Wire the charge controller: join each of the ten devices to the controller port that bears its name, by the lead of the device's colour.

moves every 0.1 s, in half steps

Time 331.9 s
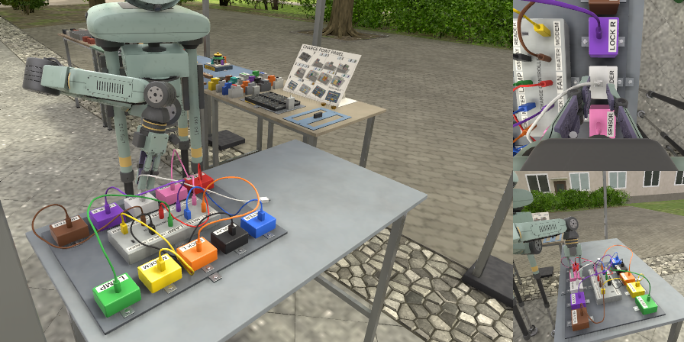C527 R425626482477595479433501574027e350567517

R539424536504500498500
R544422539509500492500
R532416528524500475500
R521410512538502458503
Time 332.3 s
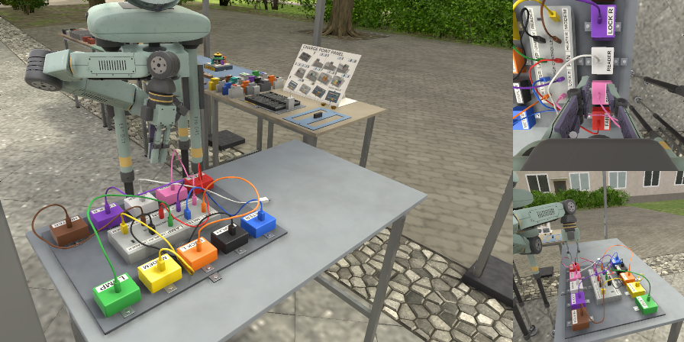C527 R432608489490599490433500574027e353562517

R528412504544504452500
R553426505539506456500
R586456508521510475500
R609482512506514494500
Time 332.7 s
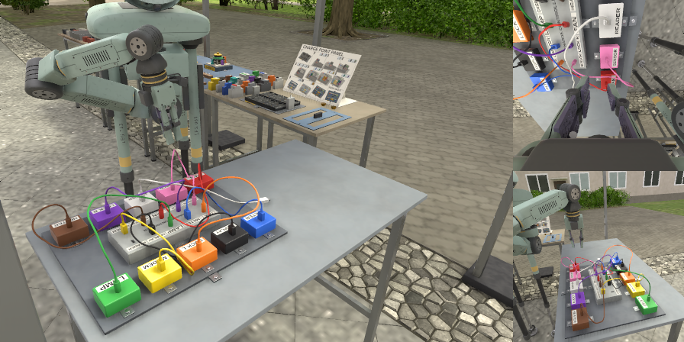C527 R446595490514598511438500578030e355567512

R620496516498516503500e584450438
R620500516496516507500e598472423
R621500515497516505500e612490415
R621500515496516502500e618502420
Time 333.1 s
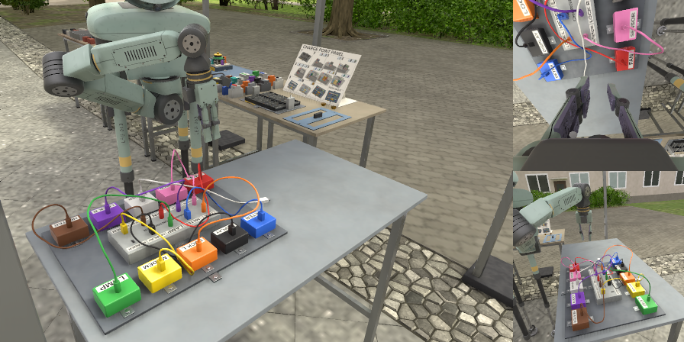C527 R472595494511599508447499585030e376559496

R621502515497516501500e622508429
R623504516497516501500e627512440
R619512514497516501500e623510456
R612528514497514501500e618518464
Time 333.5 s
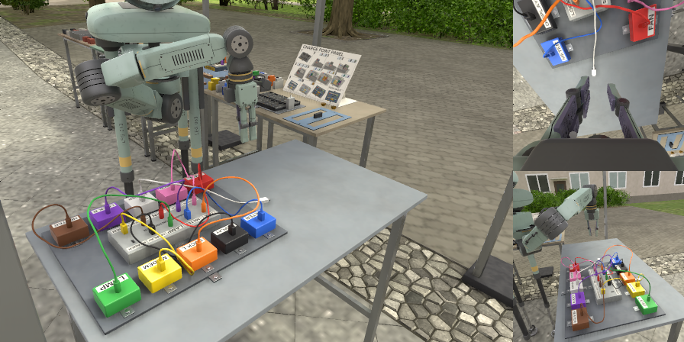C527 R498596497510599505457500590030e403561483

R582564510499510502500e585538468
R550598506497506505500e552546474
R522616501496504507500
R507620500494502506500
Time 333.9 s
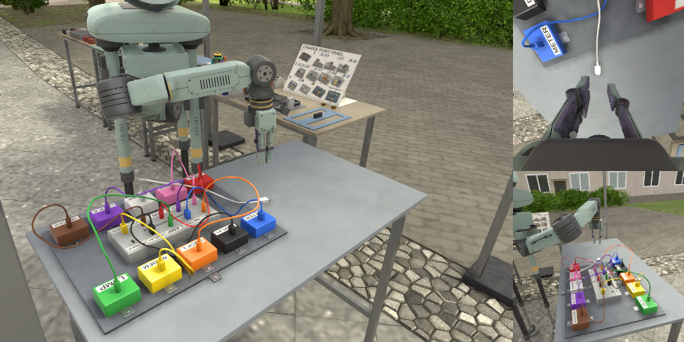C527 R507617499505600503461499592030e417568478

R500616500496500507500
R500604500496500507500
R500574500497500505500
R499546502
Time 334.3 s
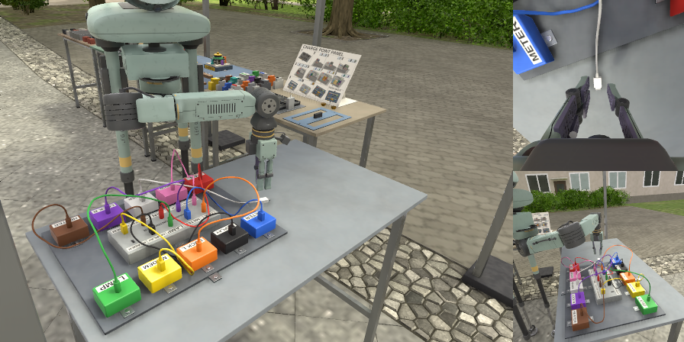C527 R507636499500600500461500592030e419576475

R500522500
hold
R500502500
hold
hold
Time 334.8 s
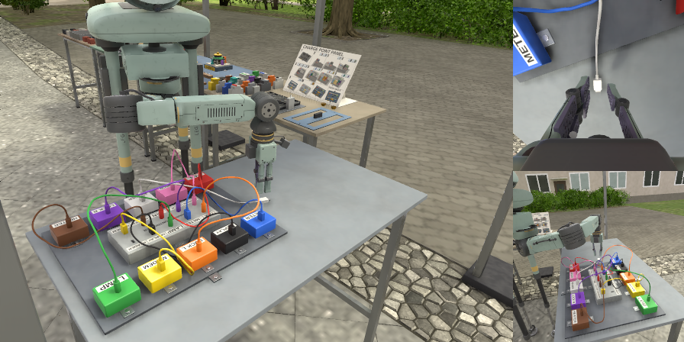C527 R507638499500600500461500592030e419577475

R499512497500498500500
R499526497499494502500
R499540497499494502500
R499546497500494500500
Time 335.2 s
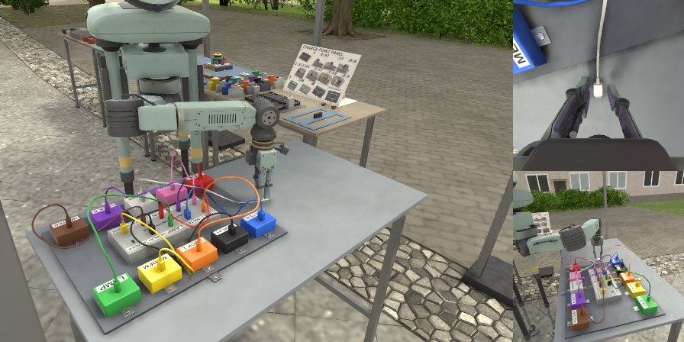C527 R507645498499600500458500591030e420579474

R499538497
R500526500
R500514500
R500506500500500500485
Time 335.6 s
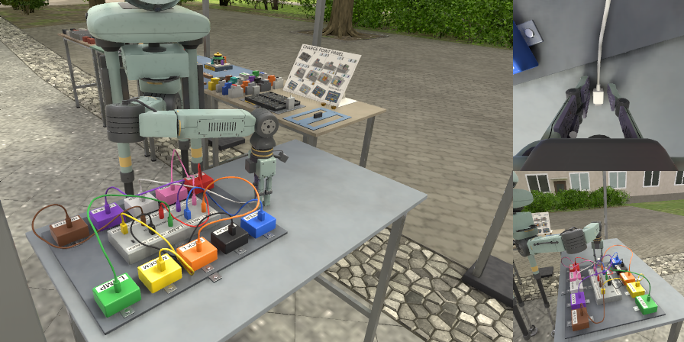C527 R507650498500600500456500590030e420582474

hold
hold
hold
hold
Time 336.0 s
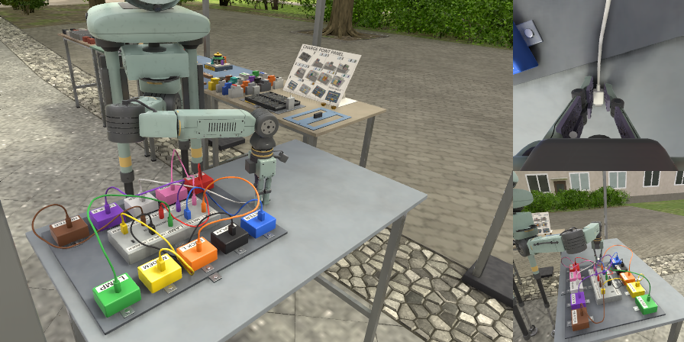C527 R507650498500600500456500590017e420583474

hold
R500482500500500500496
R500460500
R500428500
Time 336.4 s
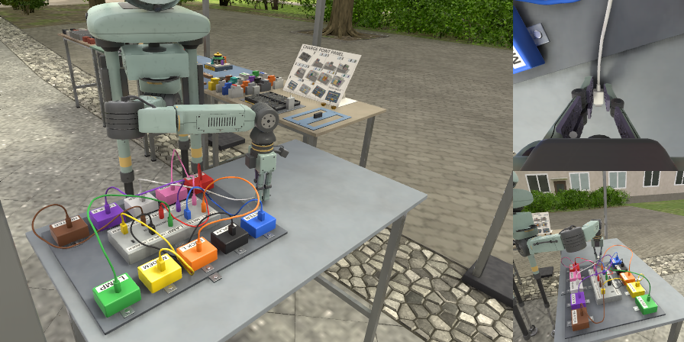C527 R507644498500600500457500590017e420580474

R499400497500502500500
R495388493499516502500
R490396485499536506500
R486428473498556511500
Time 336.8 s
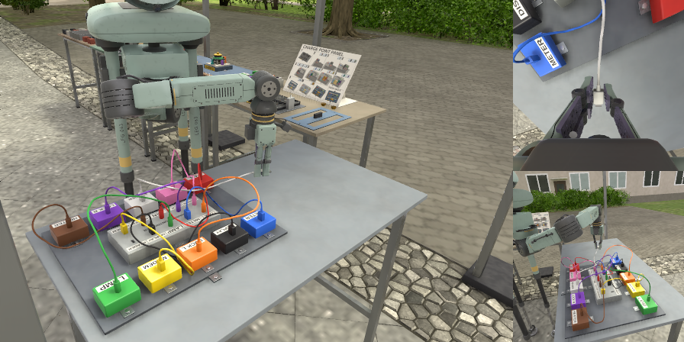C527 R505621496498600499474500597017e419569478

R481464466498570511500
R480488463500576512500e497486505
R479496460502578513500e499512495
R481504461502578513500e499512495
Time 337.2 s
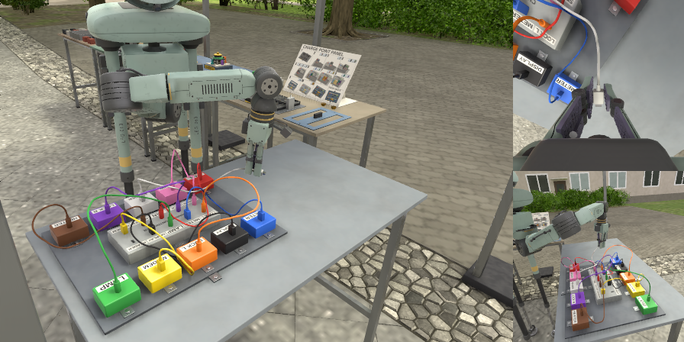C527 R501619487489599504530499595017e418565479

R481510461504576514500e497498501
R484526463511572518500
R488548465516562521500
R492566477517538522500
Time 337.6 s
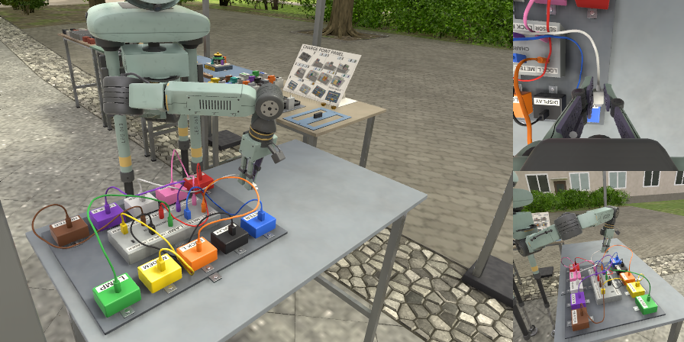C527 R498626480481596520572500569017e419567478

R499572490518516520500
R506564494514502515500
R509554492512500511500
R509528489505500503500
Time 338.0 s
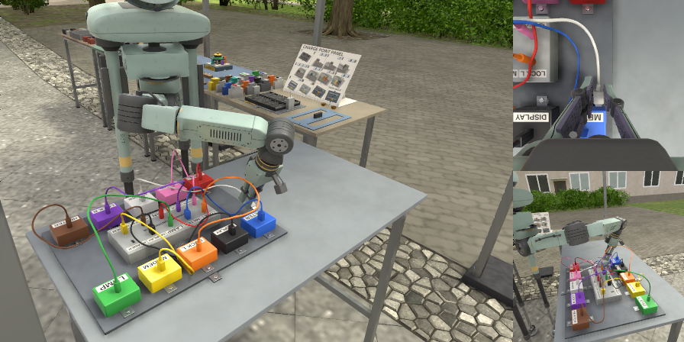C527 R499639478472591532575500567017e427577475

R509502489498500496500
R508488491491500492500
R509486492489500491500
R513484485486500488500
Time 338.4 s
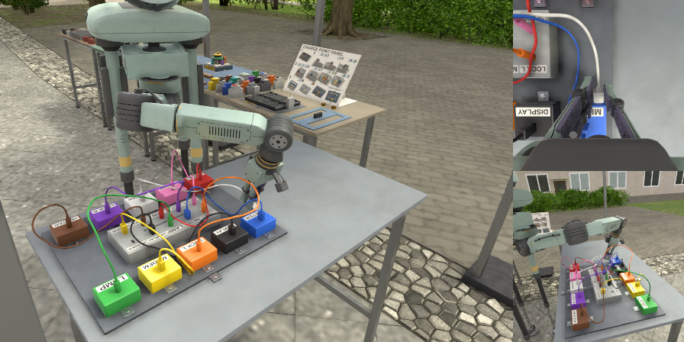C527 R500637477475593527574500567018e427576476

R517486482485500487500
R515492481486500488500
R513492485488498489490
R508480491490498490500
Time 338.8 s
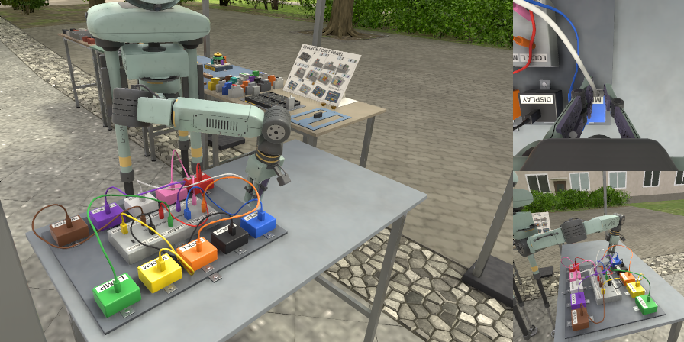C527 R503635474483597519574500567018e425573476

R504458498488500489500
R499424502483500486500
R498398503481500482500e459460515
R495386504479500481500e459468515
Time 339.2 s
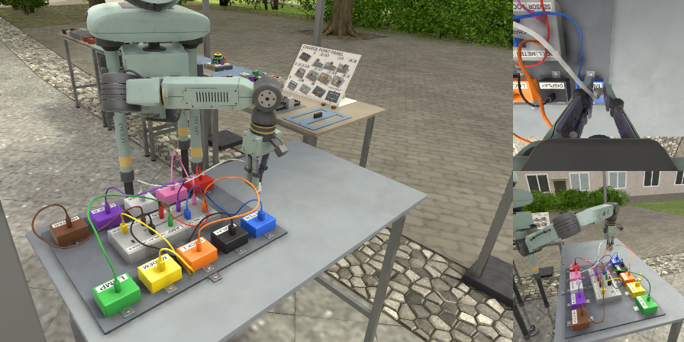C527 R503617474495600506574500567017e418566479

R493384500479502481500e457468519
R475392488480514484500e453480514
R454412471482530487500e443486515
R431446448489546491500
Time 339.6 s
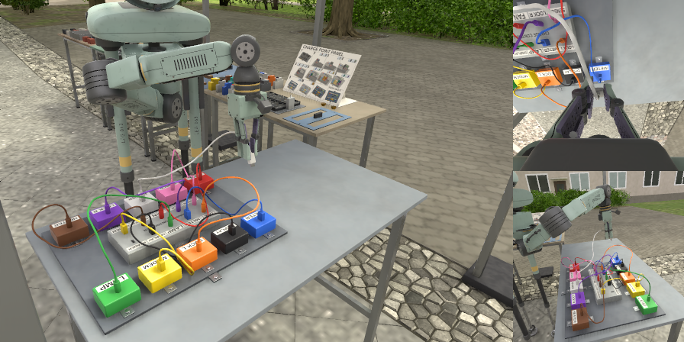C527 R496596470506599491583500555017e407560482

R418480439497556498500
R410498432500562500500
R406504434502562501500
R403506437502564501500
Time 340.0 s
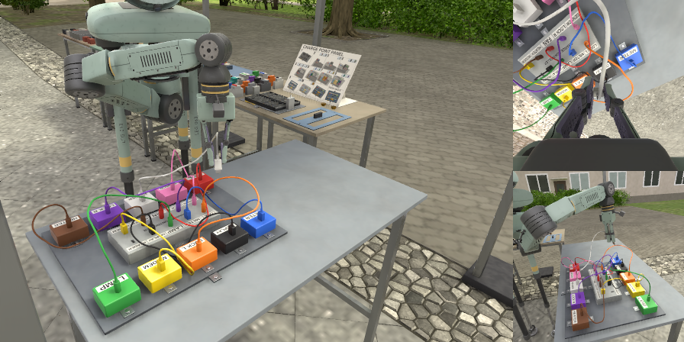C527 R476595455502599489599499512017e393558488

R404506442503562502500
R400510445503564502500
R397514450504564500500
R394516455508564498500
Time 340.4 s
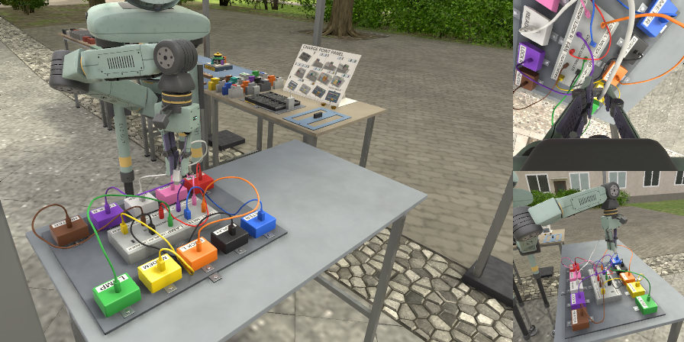C527 R454598444498600493594500465017e382557493

R394520459509562496500e449516521
R396532460510558494500
R404548465512554491500
R435574476517538487500
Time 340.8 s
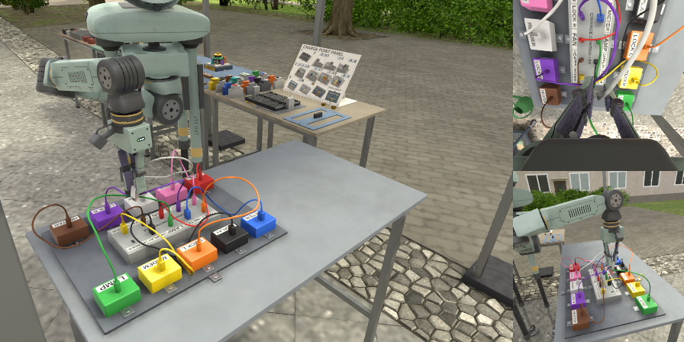C527 R433606436503600503571500430017e371562498

R464594486520520482500
R483602493518508481500e472566493
R493596496516502480500e478562494
R498566499512500486500
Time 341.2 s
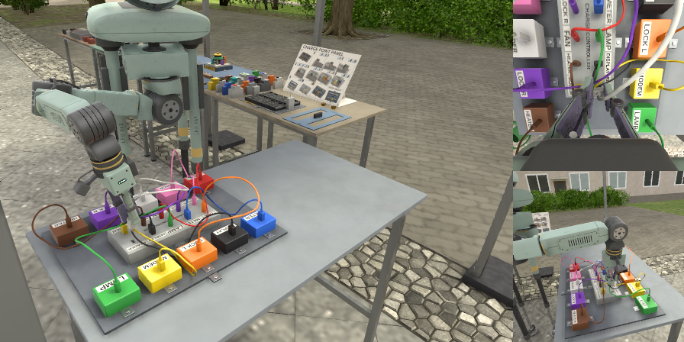C527 R430627435518597516567500426017e365576496

R500540500507500492500
R500522500502500497500
R500512500501500498500
R500508500501500498500
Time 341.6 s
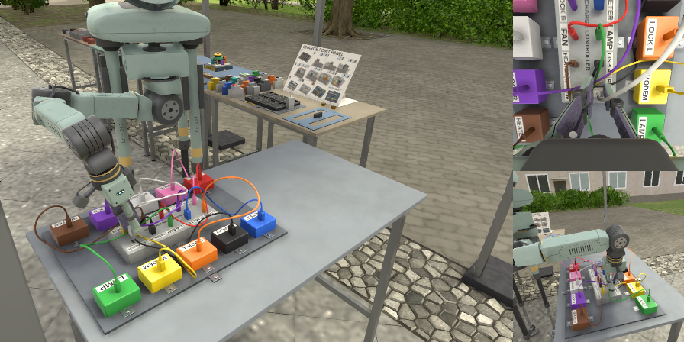C527 R430631435520596518567500426017e364580496

hold
hold
hold
hold
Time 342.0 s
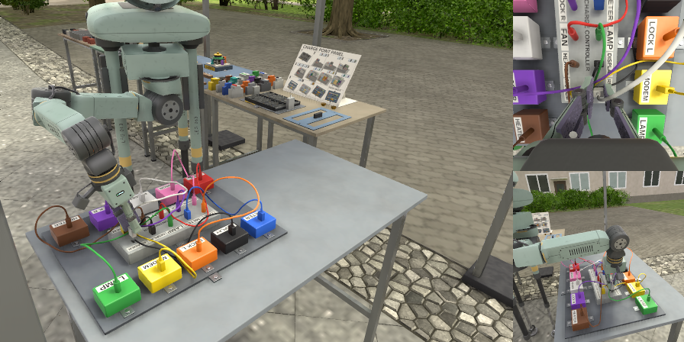C527 R430631435520596518567500426017e364581496

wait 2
R501502498
R501506498498500503500
R498508499
R498510499496500502500
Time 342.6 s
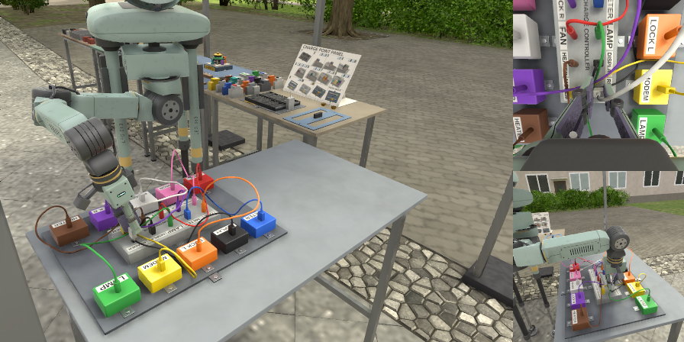C527 R430632434519597518567501426017e364580495

R500512500
R500512500
R500514500
R500516500
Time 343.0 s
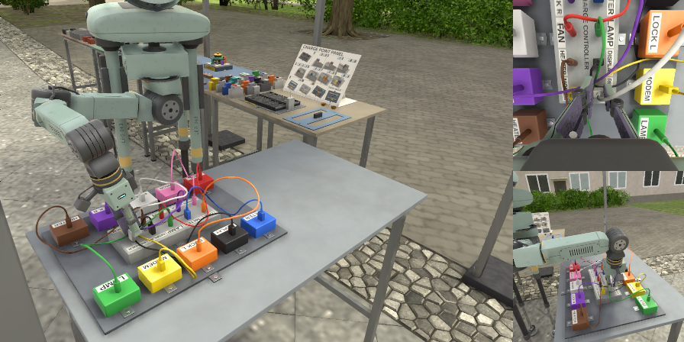C527 R430634434519597516567500426017e363581496

R500518500
R500522500
R500522500
R500526500
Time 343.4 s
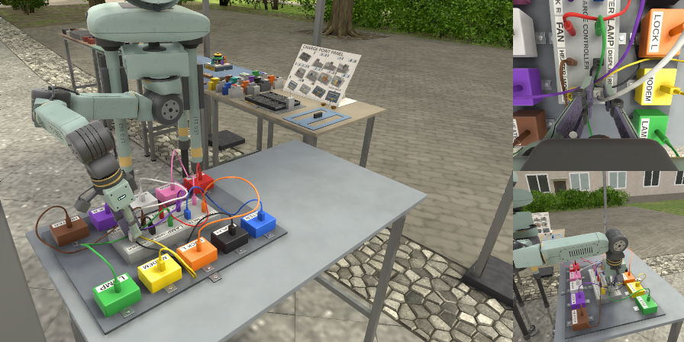C527 R430634434519597516567499426017e363581496

R500528500
R500528500
R500530500
R500532500
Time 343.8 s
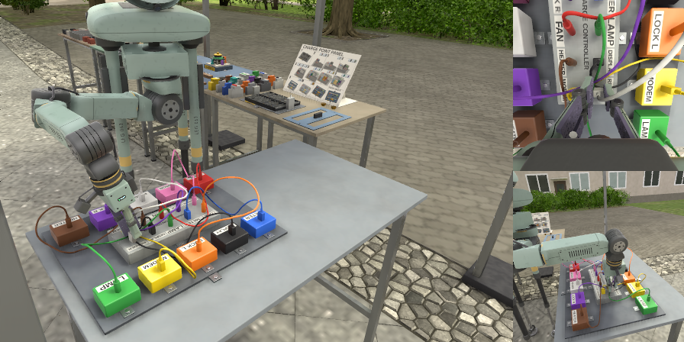C527 R429635434519597516567499426017e363582496

R500534500
R501504498
R503502499
hold
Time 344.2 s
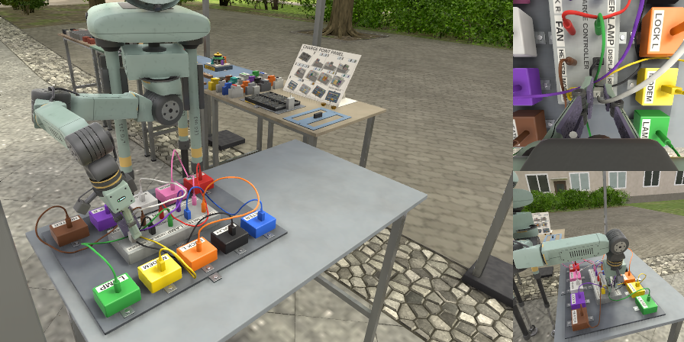C527 R429635434519597517567500426017e363582496

hold
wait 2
R502500501
hold
R503498502
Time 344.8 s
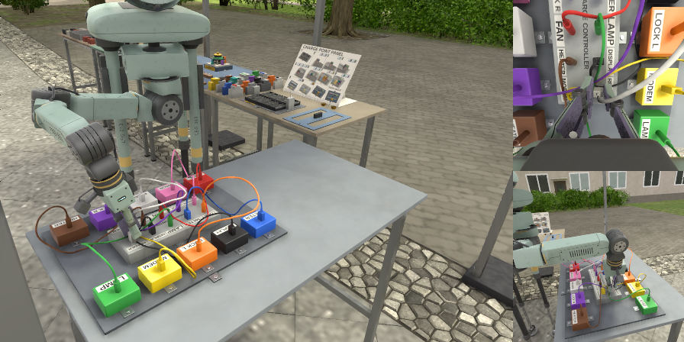C527 R429635434518597516567500426017e363581496

hold
hold
R500500500500500500500
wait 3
R500500500500500500510
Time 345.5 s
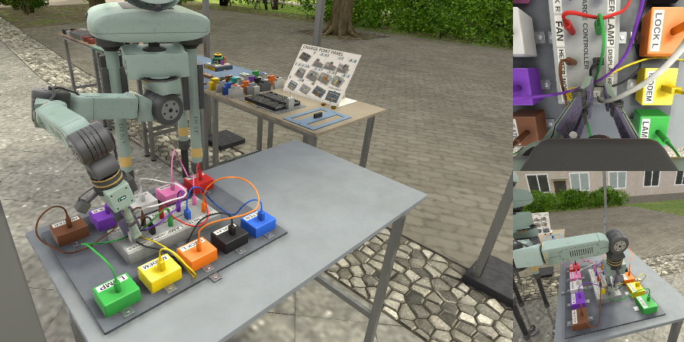C527 R429635434518597516567500425017e363581496

hold
hold
hold
hold
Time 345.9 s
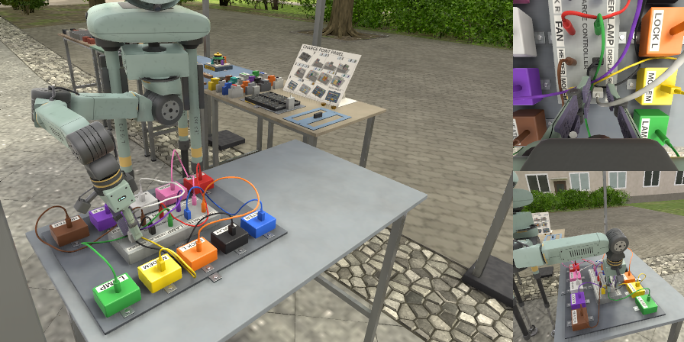C527 R429635434518597516567500425027e363581496

hold
R500496500
R497480498
R491458492
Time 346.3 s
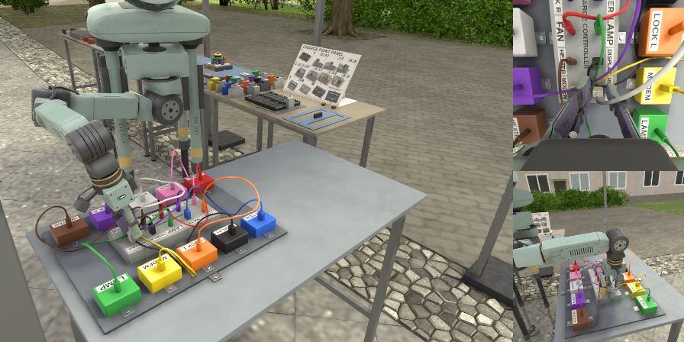C527 R429633434518597516567500425027e364580496

R479436481
R465422468
R454416460498498503500
R454418468488498514500
